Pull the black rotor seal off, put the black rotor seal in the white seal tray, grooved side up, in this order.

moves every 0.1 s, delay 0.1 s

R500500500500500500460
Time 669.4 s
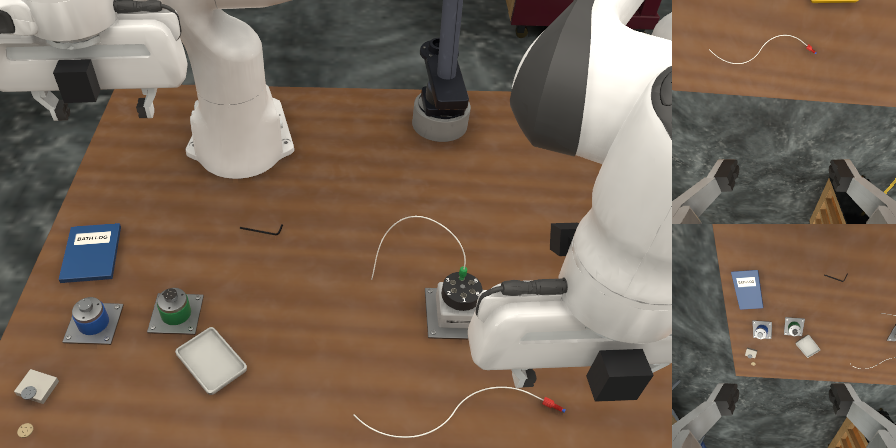C548 R435616396500600500600500506080e446541513 L554629322500600500600500506080e612551424

R502507498500501500460
R504519494500504500460
R506531490500507500500
R508540487500509500463
R510545486499511500500
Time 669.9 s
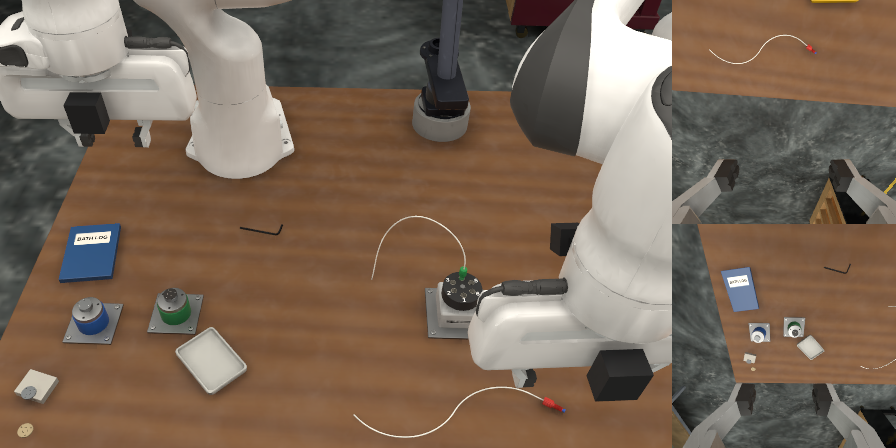C548 R437626392500600500600500498043e446537507 L554629322500600500600500506080e612551424

R510548486499511500500
R510549486499511500500
R510550487499511500500
R509549488499511500500
R507548489499511500500
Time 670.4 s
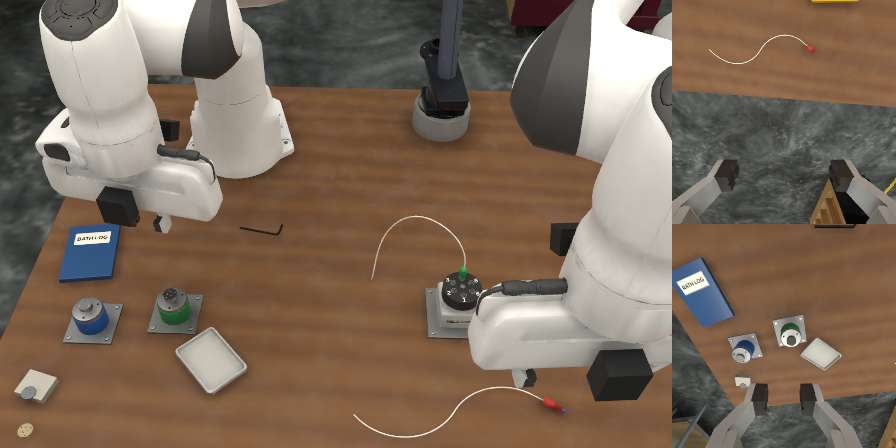C548 R443653385500600501597500476028e449527477 L553629322500600500600500506080e612551424

R505542491499511500500
R504535494499511500500
R503525496499509500500
R501517498499507501500 L500500500
R500510499499504501500
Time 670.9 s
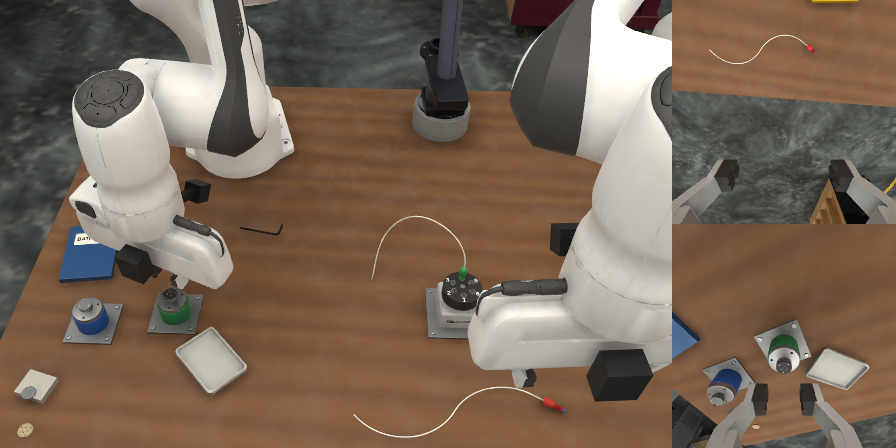C548 R445673381500600500590500456028e456529444 L554629322500600500600500506080e612551424

R500505500
R500502500
hold
hold
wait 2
R499505498
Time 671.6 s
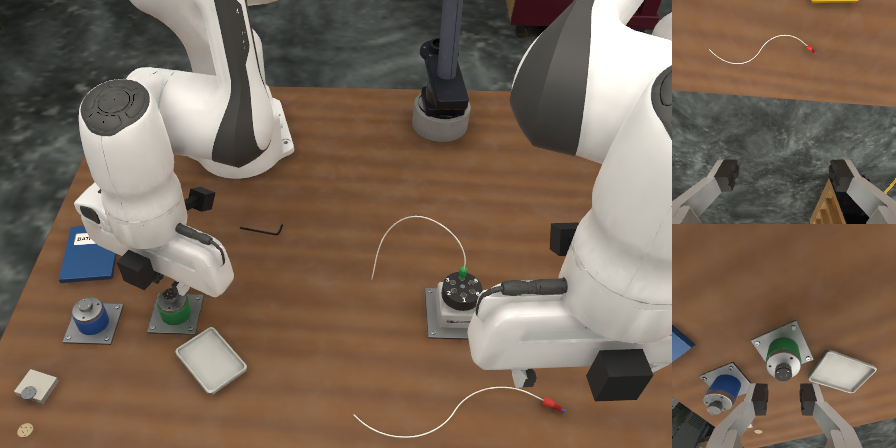C548 R445674381500600500589500455028e456530442 L553629322500600500600500506080e612551424

R498511497
R498512499
R499509501 L500500500
R500505500
R500503500
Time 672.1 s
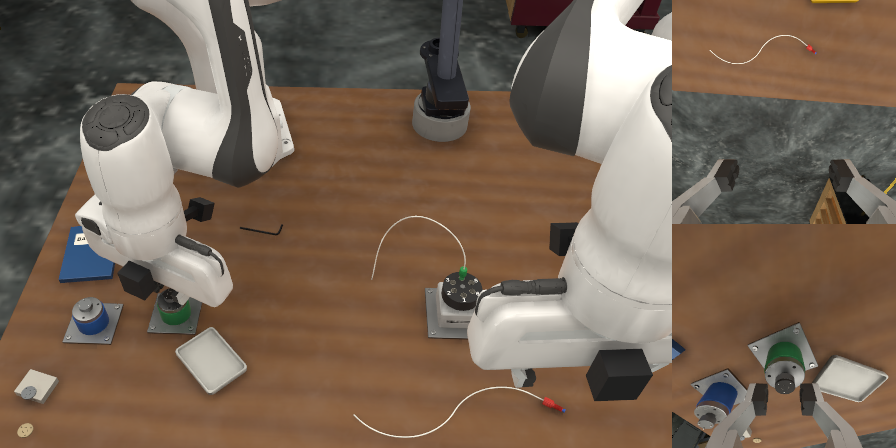C548 R445679381500600500589500455028e458532435 L553629322500600500600500506080e612551424

hold
hold
R500500500500500500492
hold
hold
R500500500500500500494
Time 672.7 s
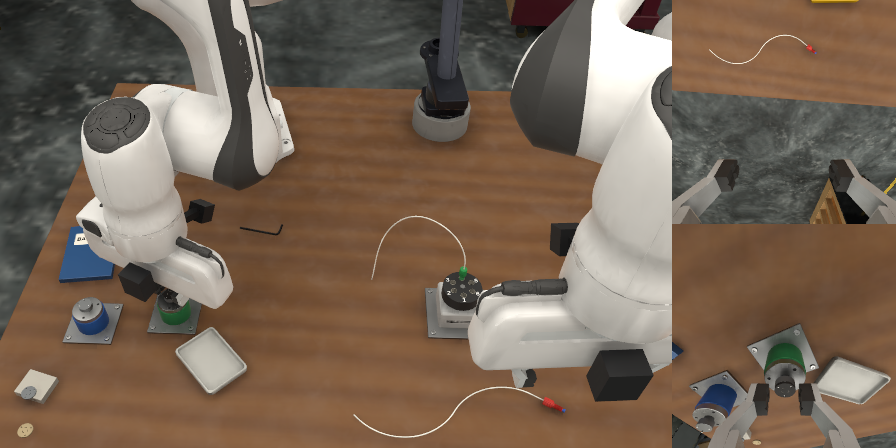C548 R445679380500600500589500455020e458532434 L554629322500600500600500506080e612551424

hold
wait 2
R500500500500501500495
hold
R500500500500500500500
hold
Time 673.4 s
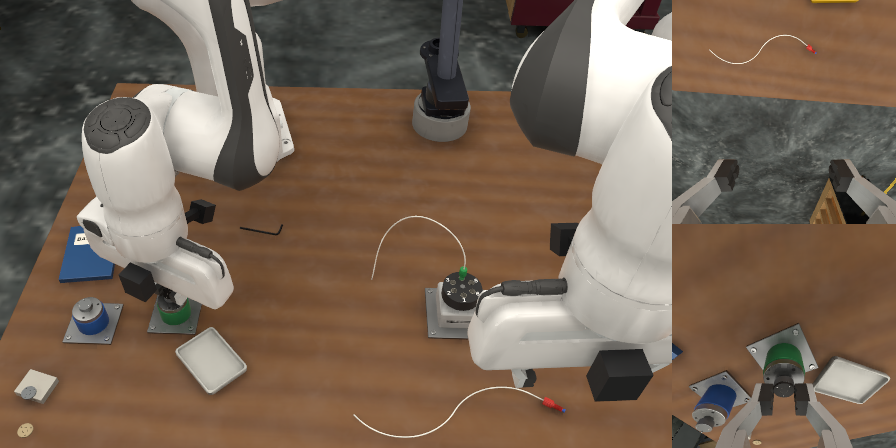C548 R445679380500600500589500455018e458532434 L553629322500600500600500506080e612551424

hold
R499499500
R500497500
R499496500
R499495500
R499495500
R500495500
R501496500
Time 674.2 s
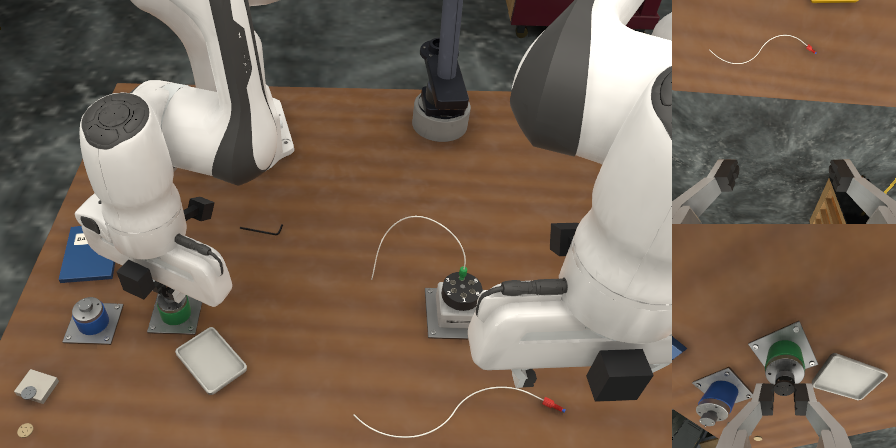C548 R445678380500600500589500455017e458531437 L553629322500600500600500506080e612551424

R500495500
R500492500
R500491500
R500494500
hold
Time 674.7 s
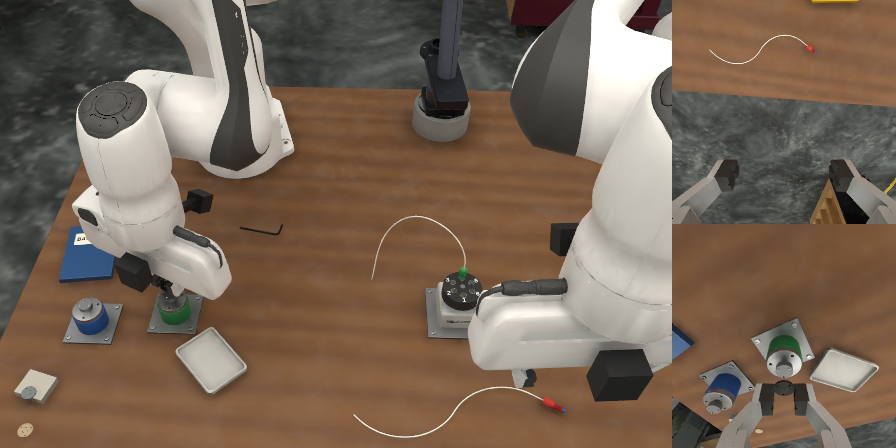C548 R445674380500600500589500455017e456530441 L554629322500600500600500506080e612551424

hold
hold
R507499492
R514499484
R517499480
R518499479
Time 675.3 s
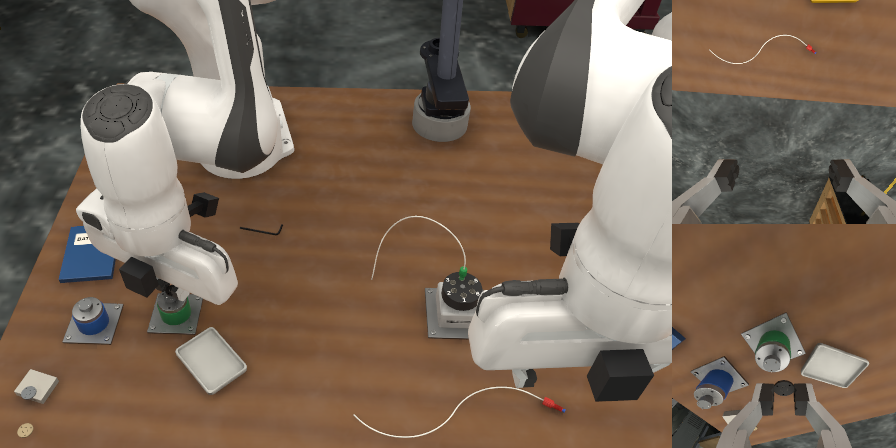C548 R449674376500600500589500455017e459531439 L554629322500600500600500506080e612551424

R519501478
R518505479
R516511481
R513517484
R509517489e511512479
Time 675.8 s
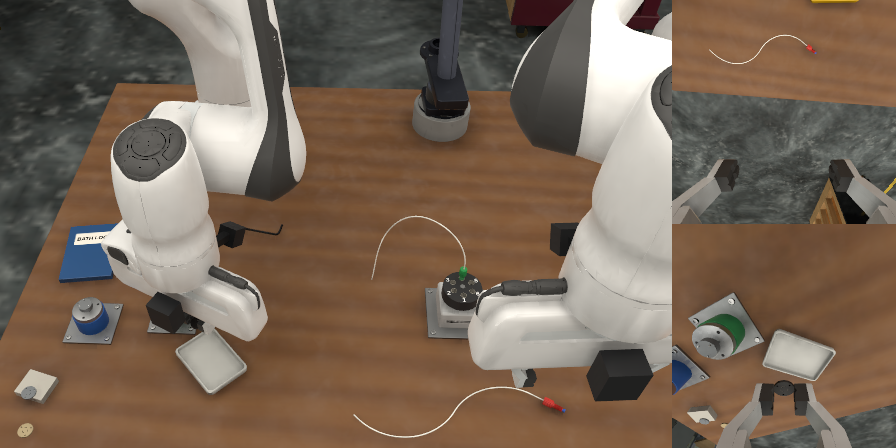C548 R458677365500600501589500455017e464536429 L554629322500600500600500506080e612551424

R505514494
R502508498
hold
hold
R500500500
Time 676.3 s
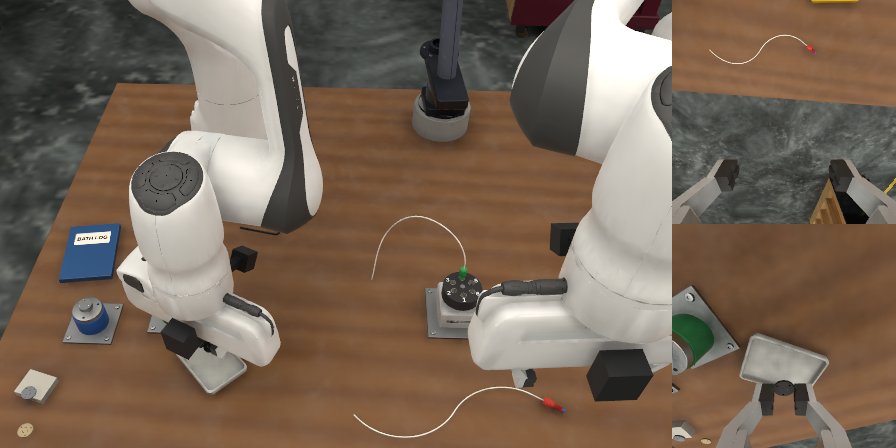C548 R460682362500600500589500455017e466538425 L554629322500600500600500506080e612551424

R500501499
R498507498
R497513498
R498515499
R499512499
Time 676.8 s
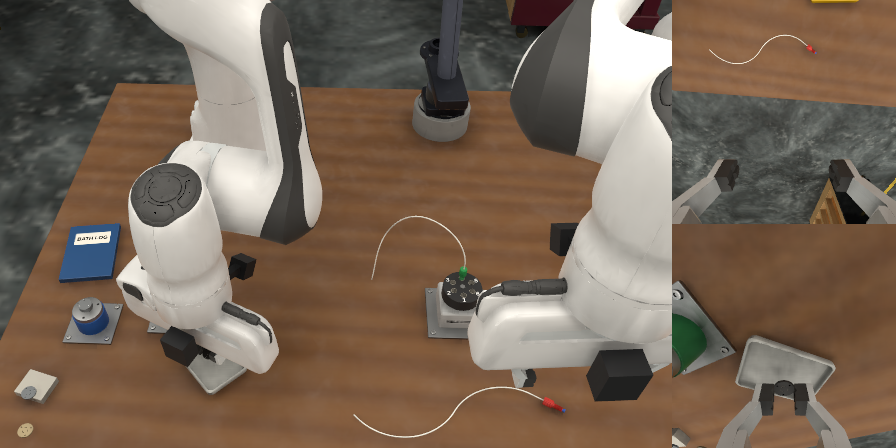C548 R460686362500600500589500455017e466540421 L553629322500600500600500506080e612551424

R500508500
R500505500
R500503500
hold
hold
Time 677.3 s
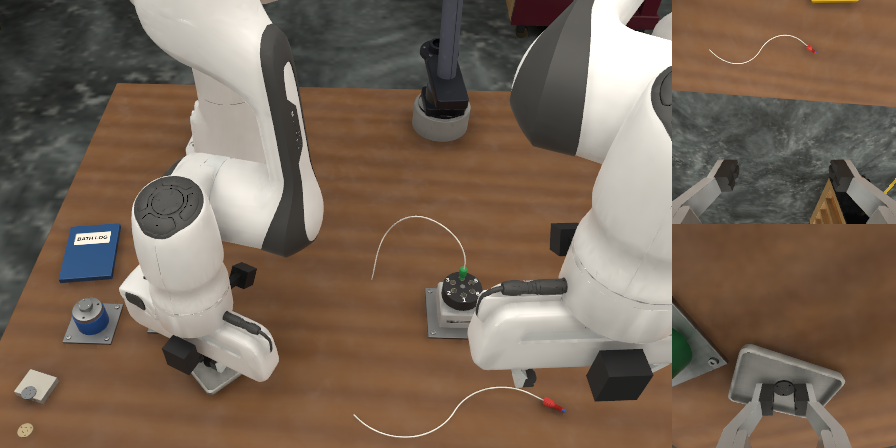C548 R460690361500600500589500455017e466543418 L554629322500600500600500506080e612551424

R500500500500500500510
hold
hold
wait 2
R500495500
R500489500
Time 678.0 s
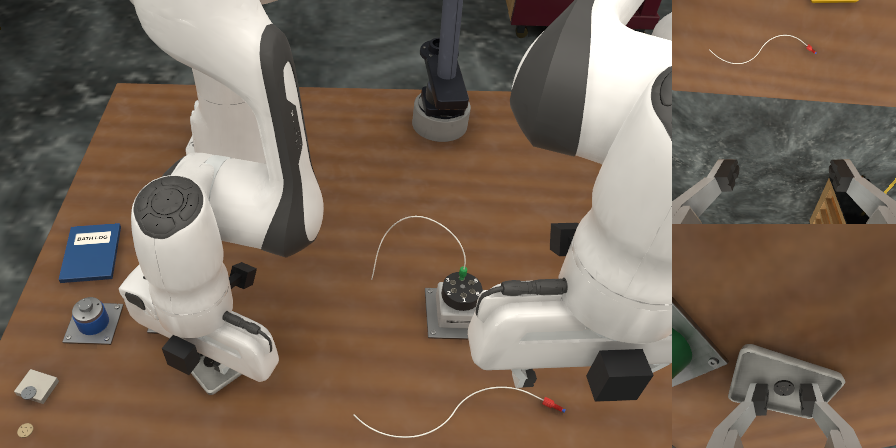C548 R460690361500600500589500455027e466543418 L554629322500600500600500506080e612551424

R500481500
R500475500
R500472499
R500473500
R500475500
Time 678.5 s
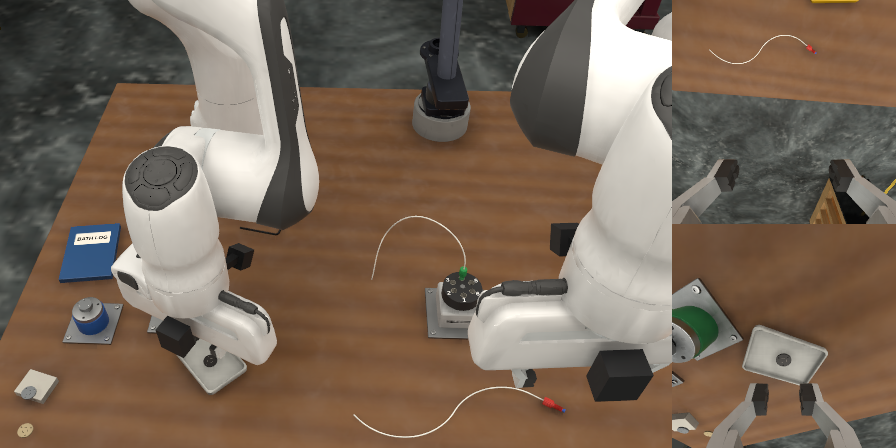C548 R460677361500600500589500455027e465535430 L554629322500600500600500506080e612551424

R500478500
R500487501
hold
hold
hold
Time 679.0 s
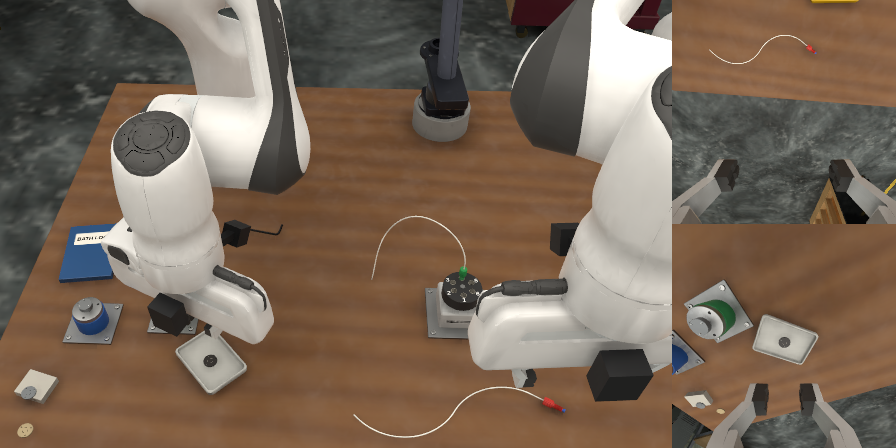C548 R460669362500600500589500455027e463532436 L554629322500600500600500506080e612551424

hold
hold
hold
hold
hold
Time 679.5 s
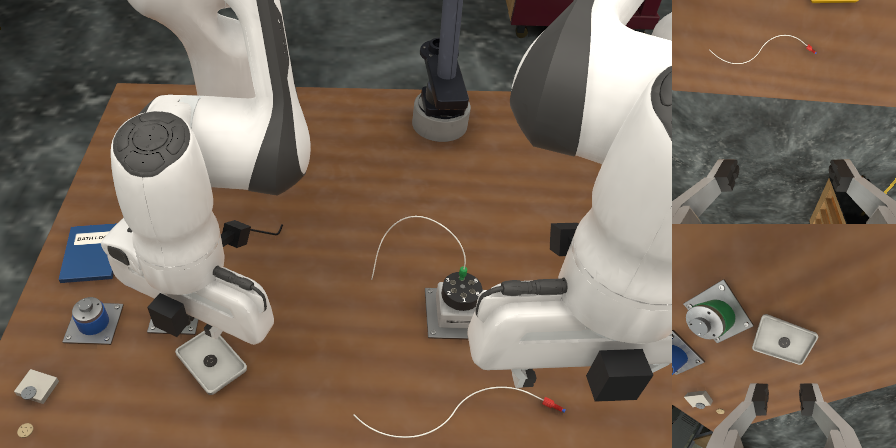C548 R460670362500600500589500455027e463532436 L553629322500600500600500506080e612551424

hold
hold
hold
hold
hold
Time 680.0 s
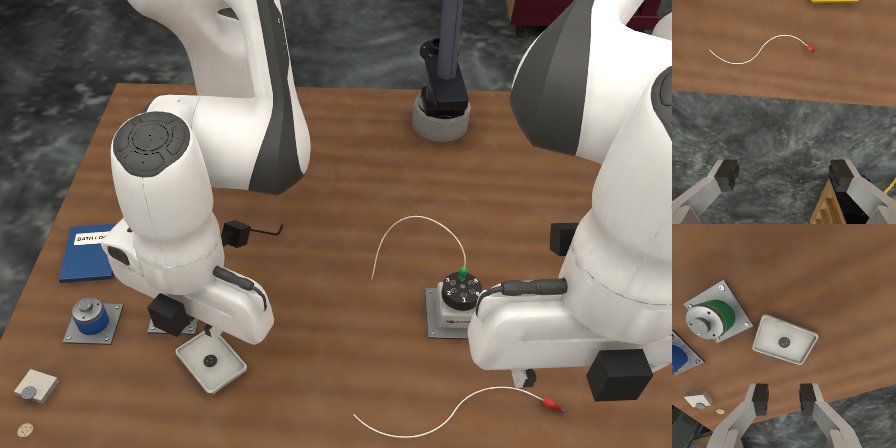C548 R460670362500600500589500455027e463532436 L553629322500600500600500506080e612551424

done
